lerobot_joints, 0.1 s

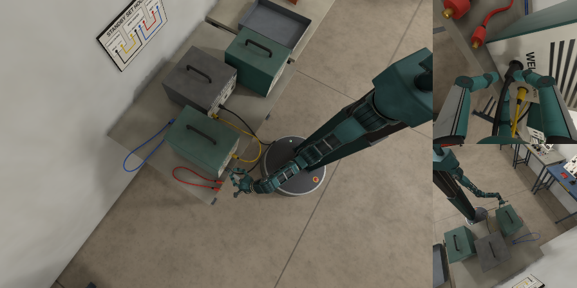R joints -6 18 72 -25 -58 112, 585 -109 855, 30 -84 -46, -54 -54 65, 31, tips 0 -22 152, 23 13 153, -20 12 153. Torso joints 718. Base. Camera 729 40 2102, -11 -27 -96, -89 46 -3
{"j1.pos": -6.4, "j2.pos": 18.3, "j3.pos": 72.0, "j4.pos": -24.7, "j5.pos": -57.7, "j6.pos": 112.4, "grip.pos": 21, "thumb_x.pos": 0.0, "thumb_y.pos": -22.0, "thumb_z.pos": 152.0, "index_x.pos": 23.0, "index_y.pos": 13.3, "index_z.pos": 152.7, "middle_x.pos": -20.1, "middle_y.pos": 11.6, "middle_z.pos": 152.6, "t1.pos": 718.3, "forward.pos": 0.0, "left.pos": 0.0, "turn_left.pos": 0.0}

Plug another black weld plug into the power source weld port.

{"j1.pos": -6.2, "j2.pos": 18.3, "j3.pos": 71.6, "j4.pos": -24.4, "j5.pos": -57.6, "j6.pos": 112.4, "grip.pos": 17, "thumb_x.pos": 0.0, "thumb_y.pos": -18.0, "thumb_z.pos": 153.0, "index_x.pos": 22.0, "index_y.pos": 13.3, "index_z.pos": 152.7, "middle_x.pos": -15.9, "middle_y.pos": 9.1, "middle_z.pos": 152.6, "t1.pos": 718.1, "forward.pos": 0.2, "left.pos": 0.0, "turn_left.pos": 0.0}
